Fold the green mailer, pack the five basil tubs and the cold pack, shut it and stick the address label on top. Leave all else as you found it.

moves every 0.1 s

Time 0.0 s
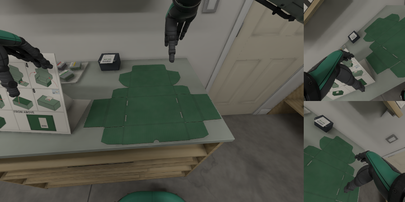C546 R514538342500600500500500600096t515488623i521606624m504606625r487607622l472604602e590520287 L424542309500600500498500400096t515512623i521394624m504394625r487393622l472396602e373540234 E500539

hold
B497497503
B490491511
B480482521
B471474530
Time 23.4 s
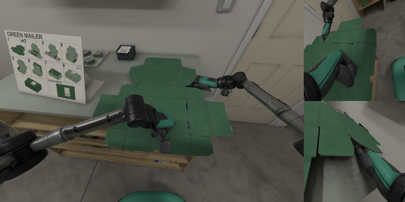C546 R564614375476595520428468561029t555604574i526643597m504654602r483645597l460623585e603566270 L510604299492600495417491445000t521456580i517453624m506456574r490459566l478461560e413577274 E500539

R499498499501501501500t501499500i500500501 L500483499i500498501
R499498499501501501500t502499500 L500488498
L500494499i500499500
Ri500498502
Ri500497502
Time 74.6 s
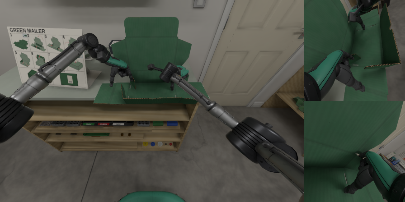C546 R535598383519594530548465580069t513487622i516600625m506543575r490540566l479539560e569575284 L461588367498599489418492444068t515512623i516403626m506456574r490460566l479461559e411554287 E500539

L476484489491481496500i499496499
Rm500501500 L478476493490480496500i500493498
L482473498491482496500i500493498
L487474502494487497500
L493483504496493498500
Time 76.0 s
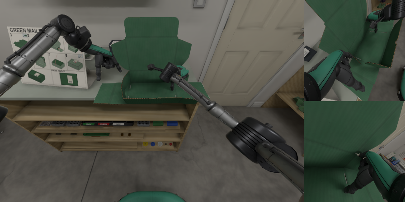C546 R535598383519594530548465580069t513487622i515599625m506544574r490540566l479539560e569575284 L452573362511597477438488423072t515512623i515395624m506456574r490460566l479461559e402550283 E500539

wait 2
Rm499500501 Lm500500501
Li502500500m500499513r500500503l500501501
Li504500500m499488534r499497528l501502516
Rm500501501 Li505499500m498458547r497470552l499488540
Lm499446536r497438549l494455546
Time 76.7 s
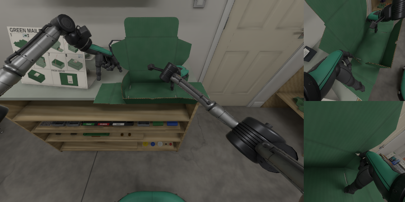C546 R535598383519594530548465580069t514487622i516599625m506543574r490540566l479539560e569575284 L452573362511597477438488423077t515512623i519395624m505444609r489457596l480463578e402550283 E500539

Lm499455516r497437526l492435525
Lm500474502r500465504l492447503
Lm500488500r501486498l499475494
Lr501495499l501493497
Ll501498499
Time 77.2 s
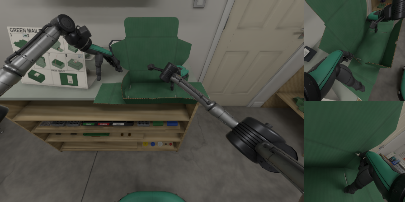C546 R535598383519594530548465580069t513487622i515599625m506543574r490540566l479539560e569575284 L452573362511597477438488423096t515512623i521394624m504395626r488395622l472397603e402550283 E500539

hold
hold
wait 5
L504502498503496500500t500496502i500505502m500502500r500503500l500502501
L509501491508491501500t500491502i500507502m500501500r500507500l501505503
L514501483513486501500t500478504i500513503m500504500r500507500
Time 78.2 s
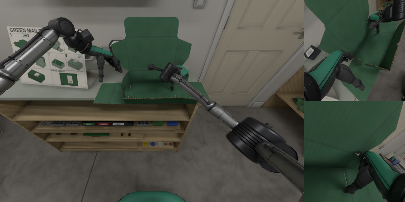C546 R535598383519594530548465580069t513487622i515599625m506543574r490540566l479539560e569575284 L454573359511598485445494417094t515507624i521400626m504395626r488398622l472399604e398551279 E500539

L519500477517483501500t500497501i500505500r500503500l500501501
L522500474519481500500t500498499i500502499m500509500r500505500l500503502
L523500473519481500500t500500498i500502499m500511500r500508500l500505502
L524501473518481500500t500494499i500508500m500511500r500512500l500510504e489502484
L524503474518481500500t500493499i500504500m500505500r500505500
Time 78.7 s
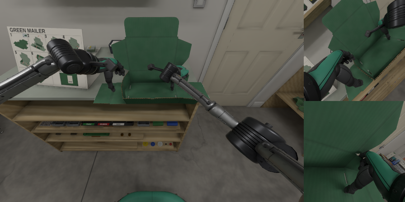C546 R535598383519594530548465580069t513487622i515599625m506543574r490540566l479539560e569575284 L465573345509597523476524406072t515496625i521409626m504409626r488410622l472408608e387553266 E500539

L522511477516482500500t500498500i500504500m500505500r500505500
Ri501492502m500502501 L519520482514482500500t500498500i500503500m500504500
Ri502492502 L514528493510485500500t500493500i500505500
L509532504507488500500t500500499i501500500
L504524518503493501500t500496500i500502500m500502500
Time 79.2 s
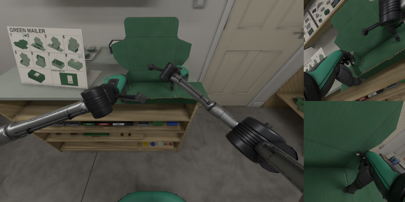C546 R535598383519594530548465580069t513487622i516599625m506544574r490540566l479539560e569575284 L472584339500590544501544410063t515491624i521413626m504413626r488413622l472410609e392564266 E500539

R502521503m500501501 L501512527500497501500t500503500i500500499m500501500
L499504529i500501500
L497502522500500500500m500499500e502497505
Ri501492502 L491501505504500500500e491495493
L483501490506500500500e480493480
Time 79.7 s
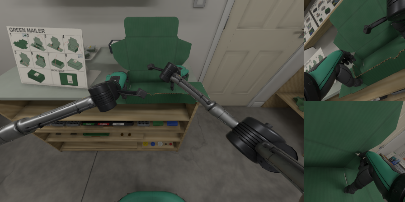C546 R535598383519594530548465580069t513487622i516599625m506544574r490540566l479539560e569575284 L469584346499588547502547412065t515494625i521414626m504413626r488413622l472410609e394565268 E500539

L470502485508501500500e469486466
Rm500500502 L457504489509503500500
Ri500492502 L448506494509504500500
L446507498509504500500
L447508500510504500500
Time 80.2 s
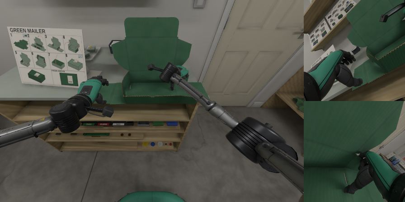C546 R535598383519594530548465580069t513487622i515600625m506543575r490540566l479539560e569575284 L446585341502579562498562421065t515494625i521414626m504413626r488413622l472410609e377552246 E500539

Rm500501500 L452513501510504500500
L466525502510503500500
L482536505511502499500
L494540509511501499500
L499536515510500499500
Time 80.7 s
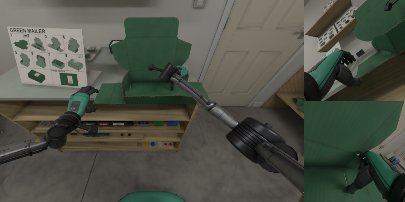C546 R535598383519594530548465580069t513488622i515600625m506544574r490540566l479539560e569575284 L433599343505565576496576435065t515494625i521414626m504413626r488413622l472410609e374548237 E500539

L501522522
L501505528500500500500e506512514
L501486525494499501500
L503474517491498501500
L508464509494496500500
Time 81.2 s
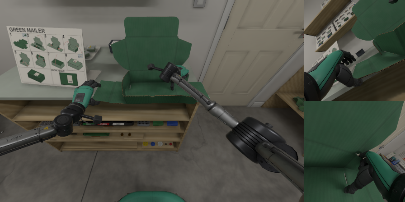C546 R535597383519594530548465580069t513487622i515600625m506544574r490540566l479539560e569575284 L434594352503568573497573432066t515495625i521414626m504413626r488413622l472410609e376553242 E500539

L511459506499493500500
L514457504502492500500t500498500
Ri501491502 L517458504503492500500t500496500
L521460505502490500500
L524464506499487499500t501494500e516516532
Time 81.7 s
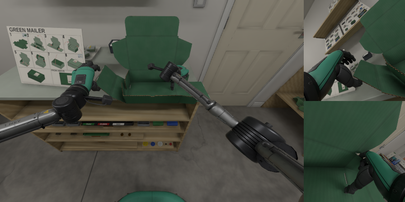C546 R535598383519594529548465580070t513487622i516600625m506544574r490540566l479539560e569575284 L442572352492566575507575434066t514494624i521414626m504413626r488413622l472410609e378554248 E500539

R502521502 L525473507492485498500
L525484509486484497500
L520495511480488496500t502497500
Rm499501501 L514502512477493495500t502498500
L507507512475500494500
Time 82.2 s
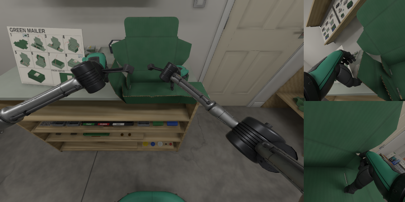C546 R535598383519594529548465580069t514488622i516600625m506544574r490540566l479539560e569575284 L451567354484586549525551418063t514491624i521414626m504413626r488413622l472410609e392561269 E500539

L504508511476504494500t502499500
L502506508484504496500
Lt502500501
hold
Rm500501501 Lt502501501
L500503505t502501500
